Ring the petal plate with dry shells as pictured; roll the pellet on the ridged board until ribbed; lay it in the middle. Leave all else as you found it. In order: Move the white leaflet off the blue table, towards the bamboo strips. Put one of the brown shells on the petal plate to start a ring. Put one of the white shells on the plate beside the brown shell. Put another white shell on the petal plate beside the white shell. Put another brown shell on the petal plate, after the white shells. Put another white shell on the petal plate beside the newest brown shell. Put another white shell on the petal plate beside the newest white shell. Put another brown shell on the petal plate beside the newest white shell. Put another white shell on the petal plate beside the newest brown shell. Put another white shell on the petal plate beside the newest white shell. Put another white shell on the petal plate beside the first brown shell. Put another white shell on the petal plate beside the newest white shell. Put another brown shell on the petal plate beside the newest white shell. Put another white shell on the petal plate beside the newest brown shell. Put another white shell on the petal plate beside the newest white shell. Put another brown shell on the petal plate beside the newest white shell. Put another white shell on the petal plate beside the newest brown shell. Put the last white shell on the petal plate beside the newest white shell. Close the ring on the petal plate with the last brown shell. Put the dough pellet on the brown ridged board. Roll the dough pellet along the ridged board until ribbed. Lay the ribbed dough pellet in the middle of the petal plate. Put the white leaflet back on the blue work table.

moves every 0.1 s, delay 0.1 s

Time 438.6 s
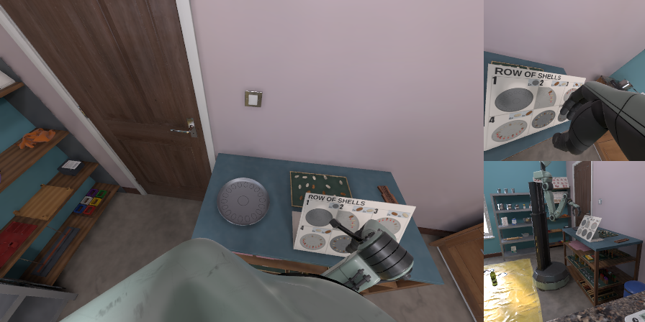C550 R592659295500600500581500558042t520526649i527587650m505587650r484587645e523667246

B500500482
B500500467
R501500499 B500500457
B500500452
B500500455
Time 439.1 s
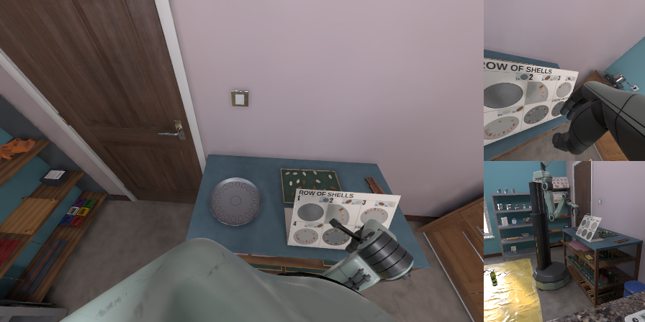C550 R592658295500600500581500558042t520526649i527587650m505587650r484587645e523667246

B500500463
B500500476
B501500489
R500500502 B507500490
B515500482
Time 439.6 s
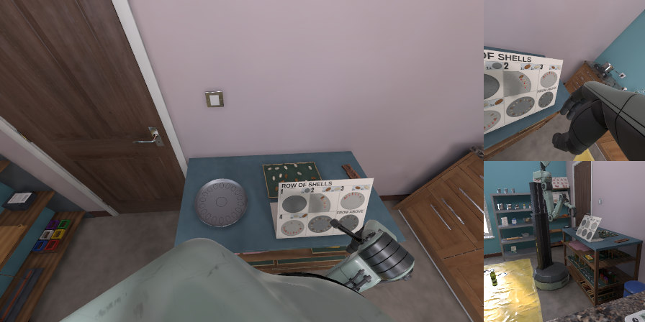C550 R592658296500600500581500558042t520526649i527587650m505587650r484587645e525667247

B516500480
B510500488
B506500503
B509500518
B513500527
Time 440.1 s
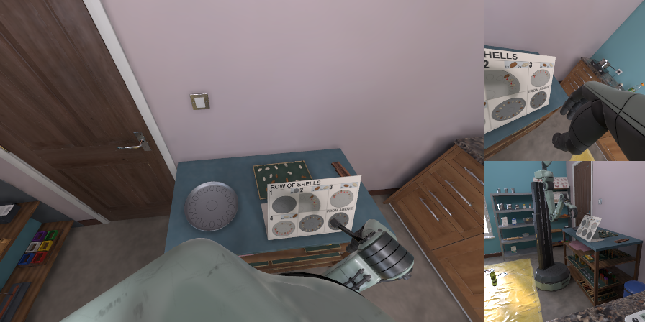C550 R592658296500600500581500558042t520526649i527587650m505587650r484587645e524667248

R501502503 B512500526
B507500515
R501500499 B502500511
B499500519
B499500533
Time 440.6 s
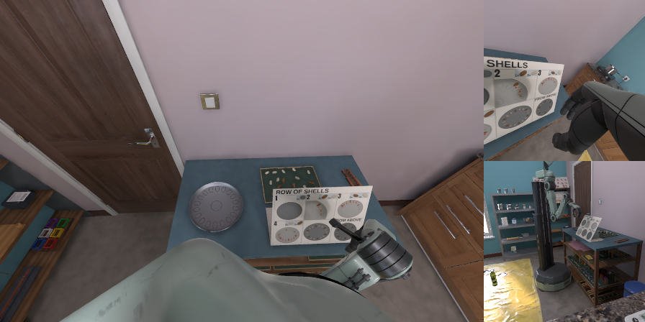C550 R592658296500600500581500558042t520526649i527587650m505587650r484587645e523667247

R499500501 B500500544
B500500550
R501501502 B500500551
B500500546
B500500537
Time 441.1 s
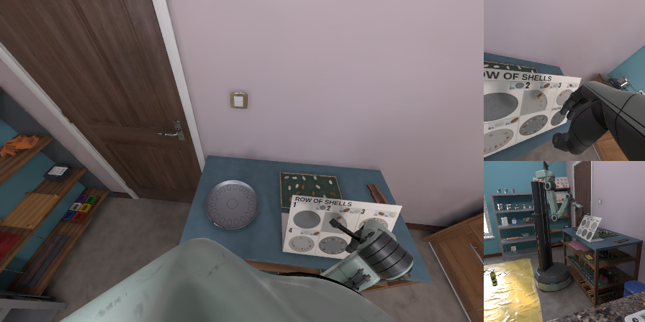C550 R592659296500600500581500558042t520526649i527587650m505587650r484587645e522667247

B500500524
B499500508
R502501500 B494500491
R501500499 B488500480
B486500477
